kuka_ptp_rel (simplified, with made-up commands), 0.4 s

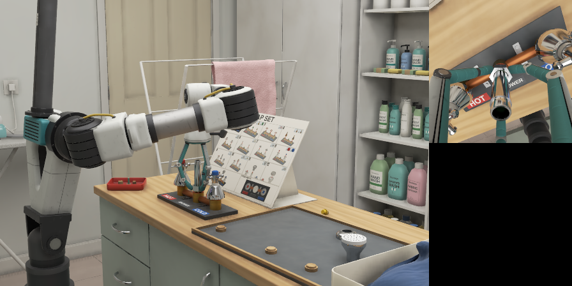R joints 112 36 -98 104 -78 88 39, 486 -65 943, 0 0 -100, -89 -46 0, 29, tips 0 -20 198, 18 11 199, -18 12 199. Torso joints 269. Base. Camera -575 -1607 1430, 58 79 -18, 81 -59 -1

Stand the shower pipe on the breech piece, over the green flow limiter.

PTP_REL {A1 2.84, A2 -0.38, A3 -3.59, A4 0.13, A5 1.74, A6 -2.31, A7 49.01}
GRIP(14.2)
